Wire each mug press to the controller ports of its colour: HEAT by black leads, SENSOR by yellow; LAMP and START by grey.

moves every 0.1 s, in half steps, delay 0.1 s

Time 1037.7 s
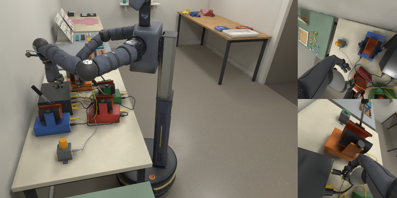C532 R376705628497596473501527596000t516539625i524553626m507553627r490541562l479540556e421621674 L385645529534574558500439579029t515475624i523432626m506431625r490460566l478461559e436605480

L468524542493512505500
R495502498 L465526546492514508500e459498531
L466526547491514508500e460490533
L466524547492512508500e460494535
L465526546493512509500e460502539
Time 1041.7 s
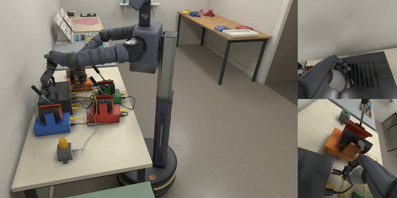C532 R376705628497596473501527596000t516539625i524553626m507553627r490541562l479540556e421621674 L339689592517597517569476569029t515475624i523432626m506431625r490460566l478461559e401618541

L500512500
hold
hold
hold
L499506498
L499508498
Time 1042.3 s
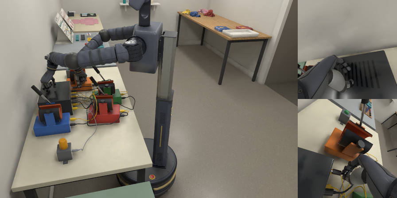C532 R376705628497596473501527596000t516539625i524553626m507553627r490541562l479540556e421621674 L339691592517597517569476569029t515475624i523432626m506431625r490460566l478461559e401620542

L499510498
L500512500
L500512500i501499500
Li501498500
hold
Li501497501
hold
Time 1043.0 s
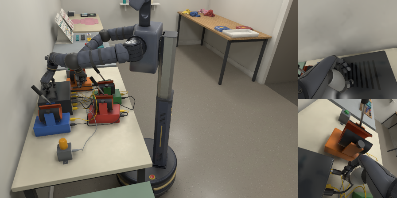C532 R376705628497596473501527596000t516539625i524553626m507553627r490541562l479540556e421621674 L339692591516597517569477569027t515475624i524433625m506432625r490460566l478461559e401620542

Li501496501
R494502496 Lm500499501
R489504496 L501516502i501496502
R484504494 L501522502
R482504493 L501524502i501495502
R477504492
R473504492 Li501494501
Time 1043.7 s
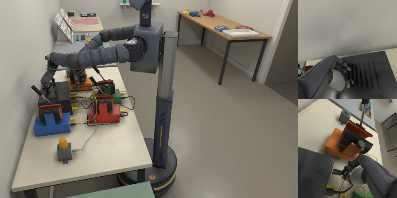C532 R375705628497596474501527596000t515539625i524553626m507553626r490541562l479540556e421621673 L339691591515597516569478569027t515475624i524433625m506432625r490460566l478461559e401620542

R470504491m499493497
R467504490t501511496 Li501494501
R463504490t502512496i498493497m499493497l500500499 Li501494501
R460504489t502513496i498492497m500492497r500500499
R458504488t502514496i498491497l500501499
